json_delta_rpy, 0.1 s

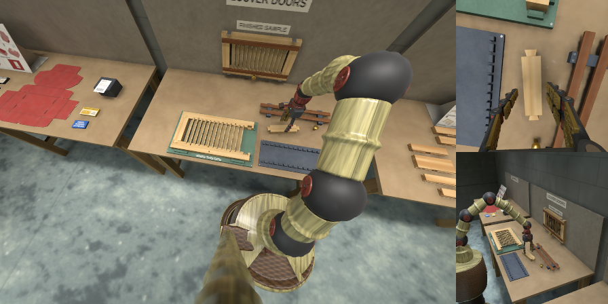R 622 -46 65, 0 0 -100, 98 21 0, 66. Base. Head 11 66. Camera 37 202 847, 40 8 -91, 19 -98 0

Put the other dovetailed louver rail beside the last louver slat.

{"arm": {"position": {"x": -0.3, "y": 0.1, "z": -8.3}, "rotation": {"roll": 0.0, "pitch": 0.2, "yaw": 0.0}, "grip": 0.20}}
